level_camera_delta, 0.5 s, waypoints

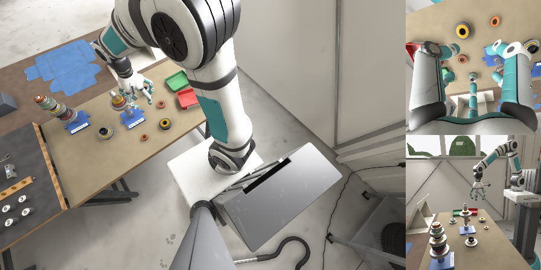R -294 578 436, 0 100 0, -85 -1 52, 88, tips 0 -53 147, 49 -16 146, 30 42 146, -30 42 147, -49 -16 146. Base. Camera 1645, 0 92 38, 100 0 0

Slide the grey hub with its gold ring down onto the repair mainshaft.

R556604485500500499504t500499500i502499500m501502500r499502500l498499500 B500500500
